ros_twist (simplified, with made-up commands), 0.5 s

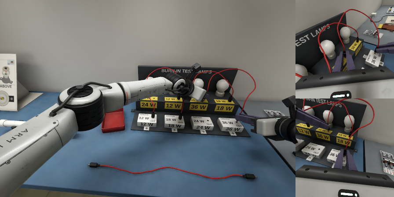R 669 -271 73, 82 28 -51, 32 -95 0, 12. L 755 -123 110, 64 -57 -51, -66 -75 1, 12. Base. Camera 157 20 453, 81 19 -55, 22 -97 0

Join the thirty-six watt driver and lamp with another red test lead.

right_twist: {linear: {x: -0.001, y: 0.000, z: -0.025}, angular: {x: 0.00, y: 0.00, z: 0.00}}
right_gripper: {position: 0.000}
left_twist: {linear: {x: 0.000, y: 0.000, z: -0.025}, angular: {x: 0.01, y: -0.01, z: 0.00}}
left_gripper: {position: 0.000}
cmd_vel: {linear: {x: 0.000, y: 0.000}, angular: {z: 0.000}}
